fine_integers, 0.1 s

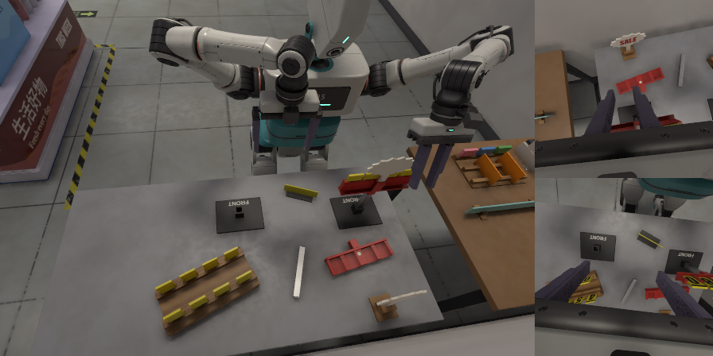R 345 -141 1116, 0 0 -100, 0 100 0, 128. L 489 201 1116, 42 0 -91, 0 -100 0, 35. Base. Camera 819 -263 1676, -55 11 -83, 10 99 6
34540,-14066,111608,1,-31407,18,12800,48903,20103,111609,30633,-35,6785,3452,0,0,0

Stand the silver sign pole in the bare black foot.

34489,-14101,111629,0,-31419,1,12800,48851,20053,111649,30641,-37,6787,3452,82,4,388
